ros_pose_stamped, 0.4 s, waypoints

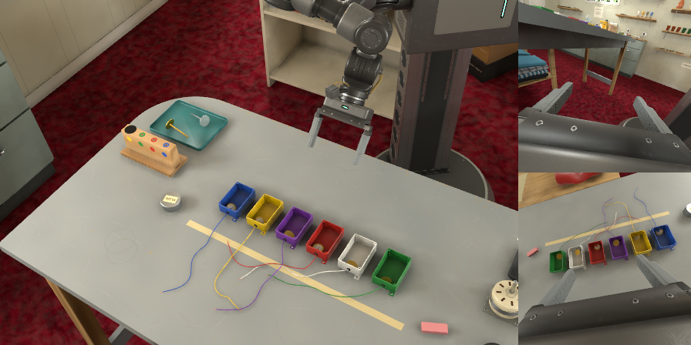R 537 -451 1055, 53 -40 -75, -61 -79 0, 110. L 474 138 744, -14 -98 -13, -99 14 -3, 110. Camera 1514 -609 2062, -68 -2 -73, 7 99 -8
right_pose: {position: {x: 0.5368, y: -0.4508, z: 1.0555}, orientation: {x: 0.885, y: -0.301, z: 0.336, w: 0.113}}
right_gripper: {position: 0.1100}
left_pose: {position: {x: 0.4738, y: 0.1376, z: 0.7444}, orientation: {x: 0.484, y: -0.573, z: 0.441, w: 0.492}}
left_gripper: {position: 0.1100}

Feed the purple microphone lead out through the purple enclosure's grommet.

finished: true
